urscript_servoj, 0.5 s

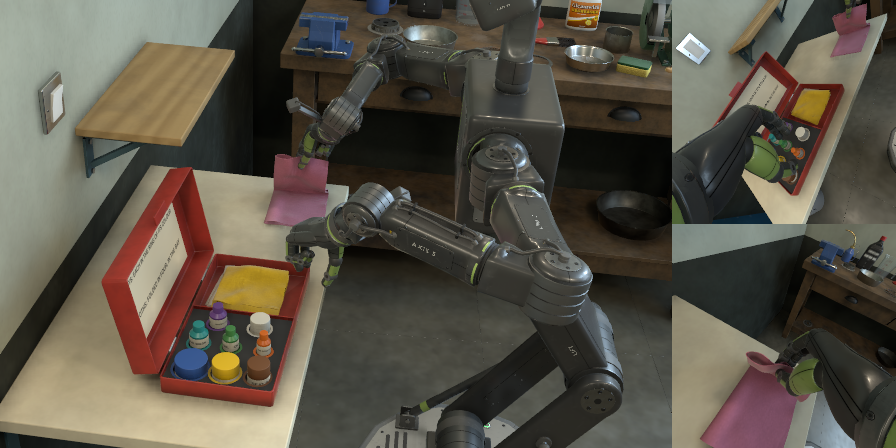R joints 75 47 -91 124 -136 115 -17, 438 -253 934, 35 3 -94, 10 -99 1, 0, tips 16 43 122, 23 57 124, 5 54 124, -11 43 56, -22 42 51. L joints 86 105 -78 130 107 -55 -17, 338 338 1054, 8 -5 -100, -78 62 -9, 40, tips 15 -19 124, 23 -74 125, 6 -75 125, -10 -40 66, -21 -39 60. Torso joints 439. Base. Camera 210 1626 1965, 6 -84 -53, -99 -10 5
servoj([1.3118, 0.8241, -1.5903, 2.1670, -2.3651, 2.0158, -0.3035]) # right
rq_move(255) # right
set_thumb([0.016, 0.043, 0.122]) # right
set_index([0.023, 0.057, 0.124]) # right
set_middle([0.005, 0.054, 0.124]) # right
set_ring([-0.011, 0.043, 0.056]) # right
set_little([-0.022, 0.042, 0.051]) # right
servoj([1.5082, 1.8270, -1.3573, 2.2603, 1.8680, -0.9593, -0.2883]) # left
rq_move(148) # left
set_thumb([0.015, -0.019, 0.124]) # left
set_index([0.023, -0.074, 0.125]) # left
set_middle([0.006, -0.075, 0.125]) # left
set_ring([-0.010, -0.040, 0.066]) # left
set_little([-0.021, -0.039, 0.060]) # left
set_torso([0.439])
set_base([0.000, 0.000, 0.0000])

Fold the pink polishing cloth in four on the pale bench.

servoj([1.5623, 0.5486, -1.9708, 2.0748, -2.1841, 2.0120, -0.0369]) # right
set_thumb([0.017, 0.052, 0.118]) # right
set_index([0.022, 0.052, 0.123]) # right
set_middle([0.006, 0.050, 0.122]) # right
set_ring([-0.010, 0.042, 0.057]) # right
set_little([-0.021, 0.042, 0.051]) # right
servoj([1.5088, 1.8271, -1.3563, 2.2597, 1.8700, -0.9603, -0.2889]) # left
set_thumb([0.015, -0.019, 0.125]) # left
set_index([0.023, -0.073, 0.125]) # left
set_little([-0.021, -0.039, 0.059]) # left
set_base([0.000, 0.000, 0.0001])
